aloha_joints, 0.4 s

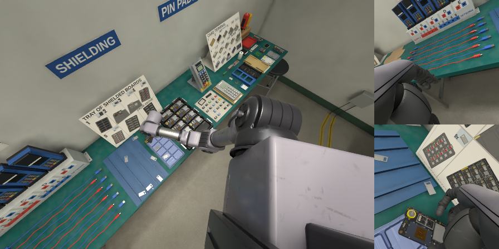R joints 8 6 80 10 -62 3, 493 -300 44, -19 11 -98, 98 -5 -19, 29, tips 15 16 108, 24 77 109, 5 43 74, -11 40 66, -27 38 59. L joints -43 42 134 9 -52 37, 301 360 194, 0 0 -100, -100 0 0, 96, tips 15 12 123, 26 -105 124, 5 -106 125, -16 -106 122, -40 -102 103. Torso joints 614. Base. Head -76 66. Camera 175 -58 900, 10 -40 -91, -97 -24 0
[-0.746, 0.741, 2.346, 0.150, -0.913, 0.641, 1.00, 0.015, 0.012, 0.123, 0.026, -0.105, 0.124, 0.005, -0.106, 0.125, -0.016, -0.106, 0.122, -0.040, -0.102, 0.103, 0.144, 0.106, 1.391, 0.175, -1.082, 0.055, 0.30, 0.015, 0.016, 0.108, 0.024, 0.077, 0.109, 0.005, 0.043, 0.074, -0.011, 0.040, 0.066, -0.027, 0.038, 0.059, 0.614, 0.000, 0.000, 0.000, -1.326, 1.148]

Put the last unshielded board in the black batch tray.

[-0.747, 0.745, 2.345, 0.152, -0.912, 0.644, 1.00, 0.015, 0.012, 0.123, 0.026, -0.105, 0.124, 0.005, -0.106, 0.125, -0.016, -0.106, 0.122, -0.040, -0.102, 0.103, 0.172, 0.096, 1.326, 0.186, -1.047, 0.029, 0.30, 0.015, 0.016, 0.108, 0.024, 0.077, 0.109, 0.005, 0.043, 0.073, -0.011, 0.040, 0.066, -0.027, 0.038, 0.059, 0.614, 0.000, 0.000, 0.000, -1.325, 1.148]
